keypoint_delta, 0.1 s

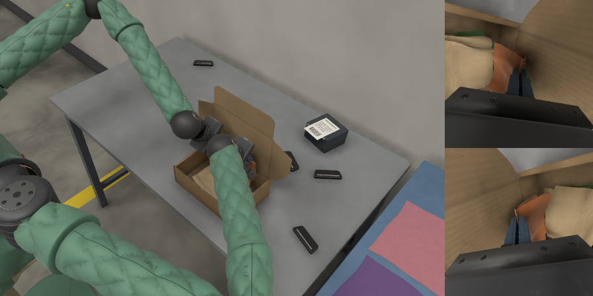R 87 903 826, 40 76 51, -53 65 -55, 4. L 1 903 908, 50 76 41, 53 -64 55, 4. Base. Camera 1052, 0 72 70, 100 -1 0

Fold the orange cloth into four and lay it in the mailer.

R499513499502497501497502496 L499512499497503497502498502 B500500500
